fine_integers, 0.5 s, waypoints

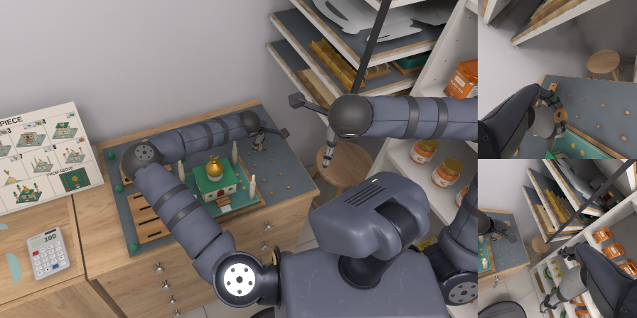R 330 0 444, 0 0 -100, 87 -50 0, 96, tips 15 -12 123, 21 106 124, 4 106 125, -13 107 122, -28 104 102. L 572 144 159, -2 1 -100, -95 32 2, 26, tips 15 -26 125, 24 -67 126, 6 -67 125, -10 -41 57, -21 -40 52. Base. Camera -198 250 1077, 61 -4 -79, -3 -100 2
33020,-15,44381,27170,15733,42,9600,1493,-1203,12306,2111,10566,12424,395,10634,12532,-1254,10670,12162,-2815,10436,10223,57157,14400,15903,18278,-25407,-349,2569,1535,-2627,12457,2361,-6706,12556,593,-6685,12539,-978,-4114,5720,-2133,-4021,5185,0,0,0

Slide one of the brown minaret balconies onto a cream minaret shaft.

33016,1,44364,27163,15727,36,9600,1492,-1200,12307,2112,10562,12425,393,10631,12533,-1256,10666,12164,-2816,10434,10224,58969,21727,18301,18277,-25408,-392,1119,1605,-3656,12185,2286,-6273,12417,586,-6173,12369,-1021,-4350,5544,-2155,-4169,5040,0,-4,3
